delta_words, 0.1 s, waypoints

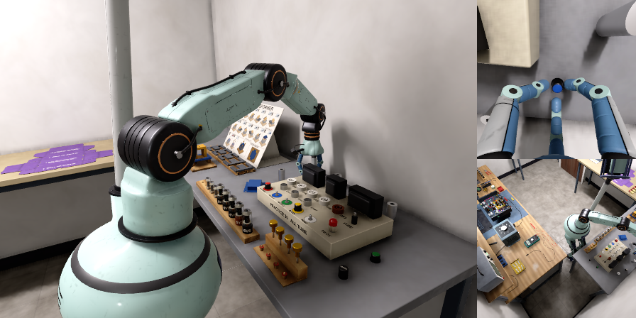R 270 460 1073, 0 100 0, -2 0 100, 30, tips 0 -22 147, 20 11 147, -21 12 147. Base. Camera 493, -2 33 94, 100 5 0

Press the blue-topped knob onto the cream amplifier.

R left 1 down 8 away 1 tipaway 0 close 5t500503500i498499500m501499500 B500500500
